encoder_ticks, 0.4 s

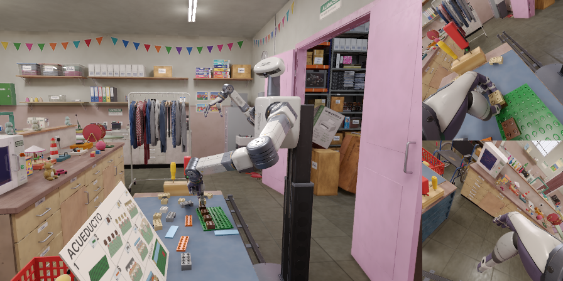R joints -44 73 89 122 92 -98 15, 339 -477 451, 0 0 -100, 100 0 0, 96, tips 15 -12 123, 21 106 124, 4 106 125, -13 107 122, -28 104 102. L joints 52 55 -76 94 107 -56 -59, 451 199 68, -16 -5 -99, -11 99 -3, 26, tips 15 -26 124, 24 -67 125, 6 -66 125, -10 -42 56, -22 -42 51. Torso joints 800. Base. Camera 491 1399 522, -7 -99 -13, -100 7 0
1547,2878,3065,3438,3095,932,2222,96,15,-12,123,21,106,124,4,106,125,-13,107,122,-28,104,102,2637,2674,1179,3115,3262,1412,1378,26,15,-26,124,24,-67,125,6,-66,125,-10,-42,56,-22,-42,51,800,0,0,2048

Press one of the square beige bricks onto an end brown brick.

1547,2878,3065,3438,3095,932,2221,96,15,-12,123,21,106,124,4,106,125,-13,107,122,-28,104,102,2636,2675,1176,3119,3250,1420,1386,11,18,-51,116,22,-54,121,5,-53,120,-10,-42,56,-21,-41,52,800,0,0,2048
